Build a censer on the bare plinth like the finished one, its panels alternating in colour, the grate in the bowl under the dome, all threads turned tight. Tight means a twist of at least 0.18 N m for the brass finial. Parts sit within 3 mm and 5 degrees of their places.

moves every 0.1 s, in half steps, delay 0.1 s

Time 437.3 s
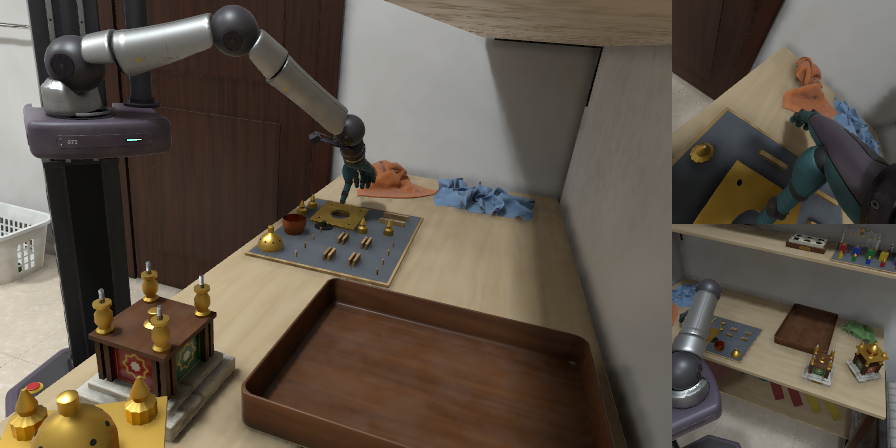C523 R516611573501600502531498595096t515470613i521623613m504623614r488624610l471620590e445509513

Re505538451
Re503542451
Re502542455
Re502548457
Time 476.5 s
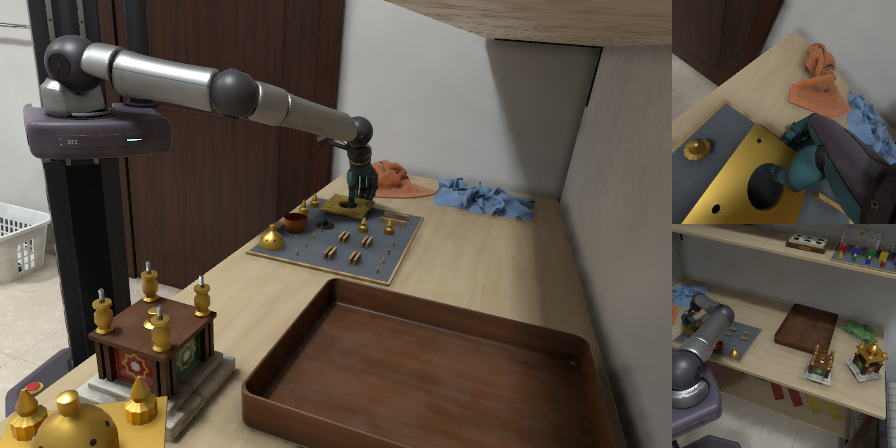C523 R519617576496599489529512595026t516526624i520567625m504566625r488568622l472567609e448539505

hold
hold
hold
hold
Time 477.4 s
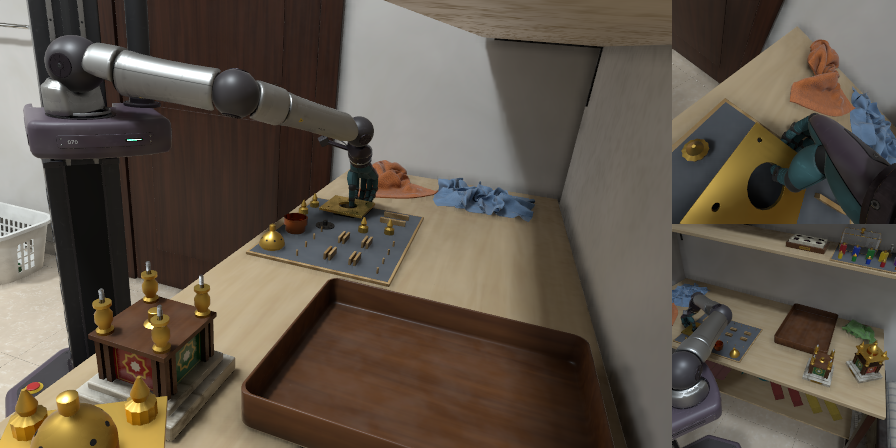C523 R519617577496599488529513595029t516525624i520569625m504568625r488570622l472567609e448539506

Rt499491500i500508500m500510500r500510499l500512500
Rt499494500i500508500m500509500r500507499
Ri500504500m500505500
hold
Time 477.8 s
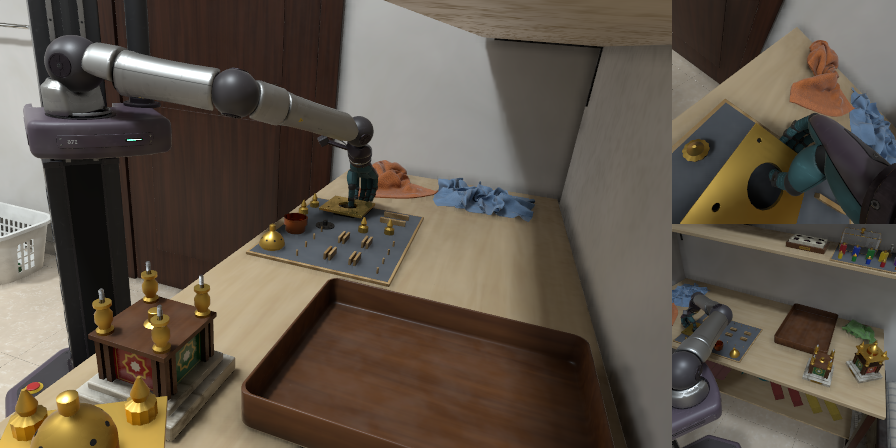C523 R519617577496599488529513595046t515517624i521578625m504578625r488578621l472579609e448538505

Rr500499500
hold
hold
hold
hold
R498500500
hold
hold
Ri501500500
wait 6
Ri500501501
hold
hold
R496486499
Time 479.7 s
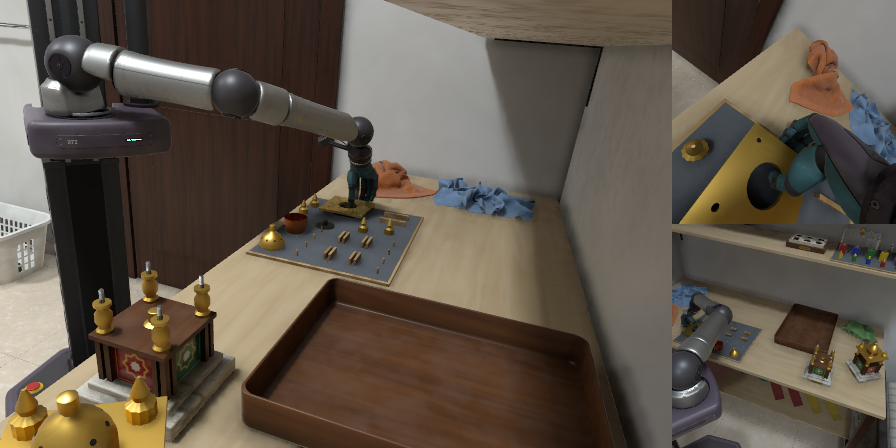C523 R520617577496599488529513595046t515516624i521577626m504578625r488578621l472580609e448539505

R496472499
R498456500
R496452499t500494500i500506499m500506500r500506500l500506500
R490460489t500493500r500507500
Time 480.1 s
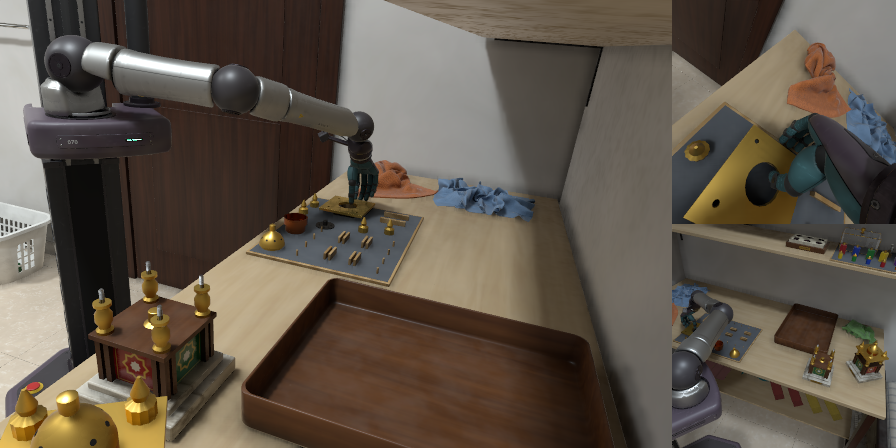C523 R519613577496599488529513595047t515516624i521578626m504578625r488578621l472580609e448536505

R484476476500502500500l500505500e495484466
R479486465502504500500t500490500i500509500m500510500r500510500l500507499e493494451
R476494459502506500500t500495500i500504500m500505500r500504500l500504500
R474496459502506500500t500486500i500512500m500514500r500514500l500510497
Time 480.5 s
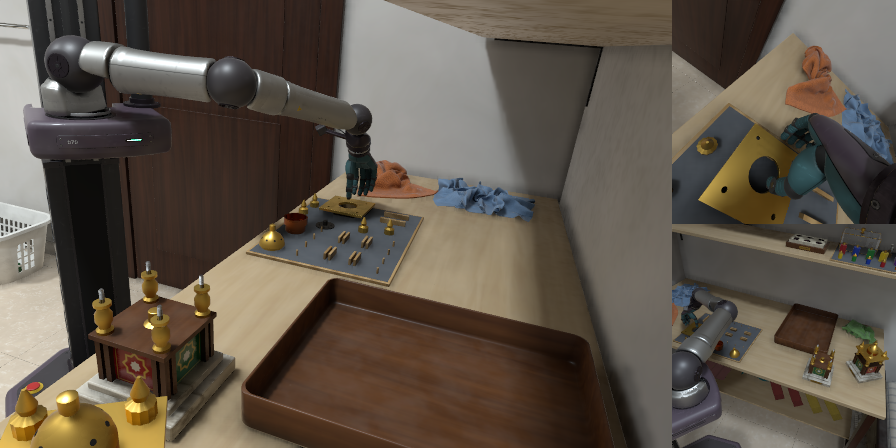C523 R517609572496599489531512594068t515505624i521588625m504589625r488589622l472590609e447533497

R474498459502506498500t500496500i500504500m500503500r500504500l500504499
R476502463t500486499i500514499m500514500r500513500l500510495
R479504467502504500500t500496500i500505500m500504500r500504500l500505498
R485512478t500487498i500514497m500515498r500515497l500509495
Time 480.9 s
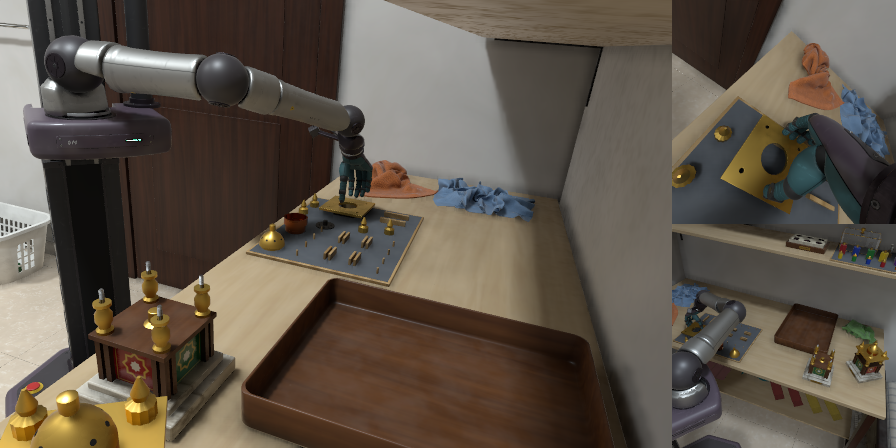C523 R513609566496599490534511593092t515493624i521600625m504601625r487601622l473598606e444531488

R490518489t500483493i500522488m500519491r500521490l499519487
R493516497t502475487i499523486m500527484r500529483l497525479
Rt501478484i499516488m500520486
R498502500500500498500t497486489i500512491m500512491
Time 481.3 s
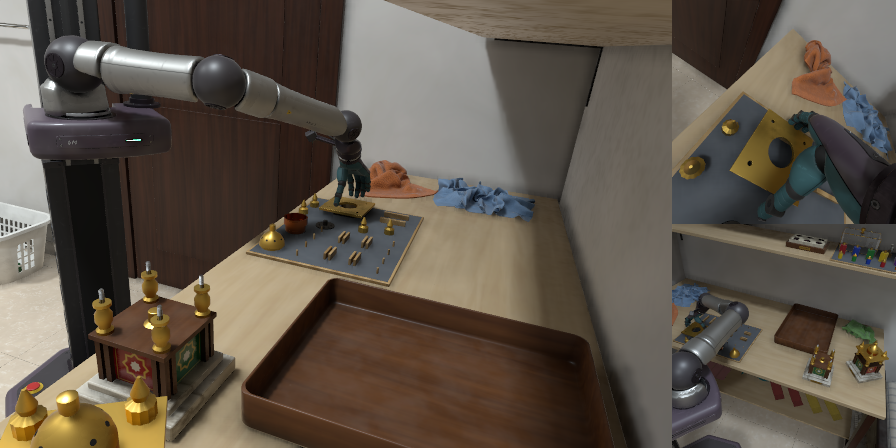C523 R512612564496599490534511593096t516469613i521623612m504626612r487628607l470622587e444532487

Rt499495494m500505496r500503497
Rt500499498
Ri500501499
hold
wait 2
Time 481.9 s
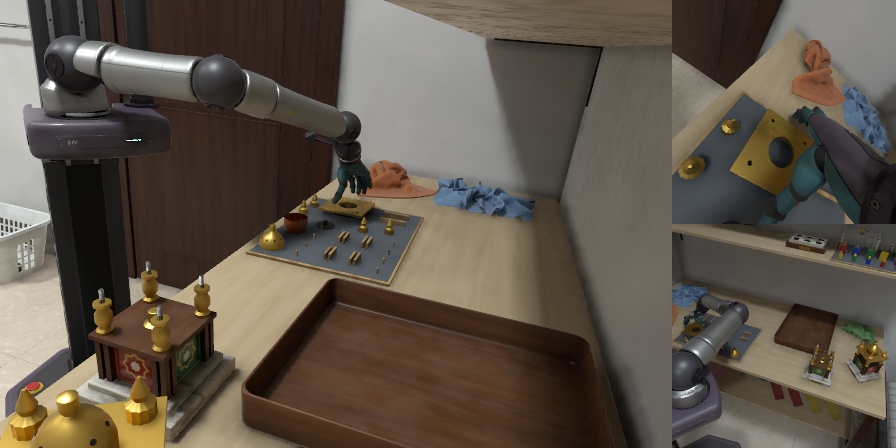C523 R512612564496599490534511593096t515464606i521630607m504631608r487631604l469625584e444532487

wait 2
R498508500
R498518500502500500500
R498526500
R498528500
R496526501
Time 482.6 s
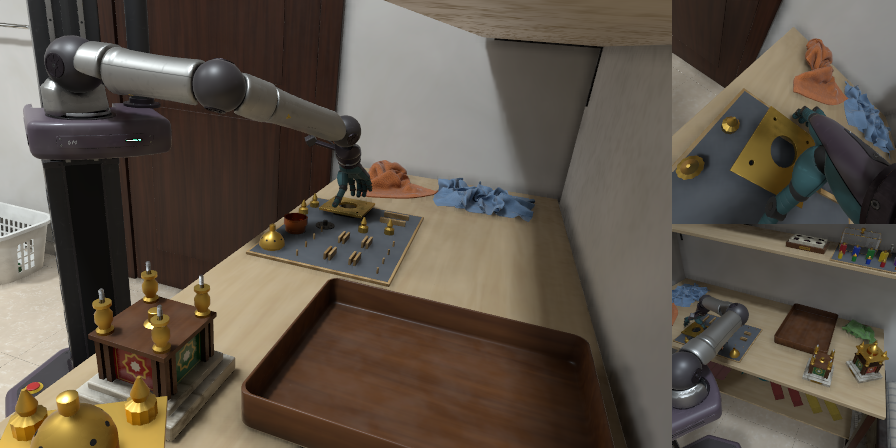C523 R513616564496600491534510593096t515464606i521630607m504631608r487631604l469625584e444534487

R496524501
R498516500
hold
R498502500
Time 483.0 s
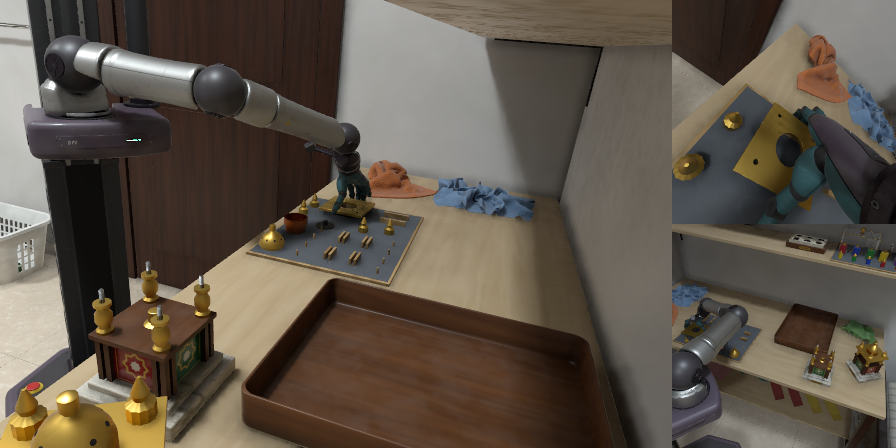C523 R513619564496600491534510593096t515464606i521630607m504631608r487631604l469625584e444536488

hold
Rt500504504i500494505m500494505r500494505l502495506
Rt500512509i500488510m500488510r500488510l502490511
Rt500511509i500496503m500488510r500488510l502489511
Rt500509507i500502498m500488509r500502499l501489510
